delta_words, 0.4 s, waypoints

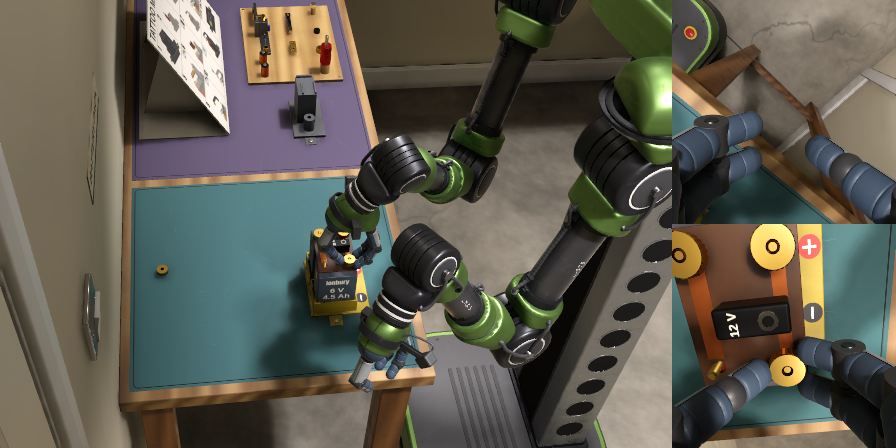R 98 1236 1023, 1 100 0, 99 -1 14, 14, tips 0 -16 144, 12 16 146, -12 15 146. L 136 1192 755, 0 100 0, -68 0 -74, 25, tips 0 21 145, 12 -21 147, -12 -20 147. Base. Camera 1365, 5 75 66, 100 -6 0

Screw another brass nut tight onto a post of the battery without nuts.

R left 1 cw 24 close 14t500517493i500487494m500488496 L right 0 tipaway 0t500500500i500501500m500500500 B500500500
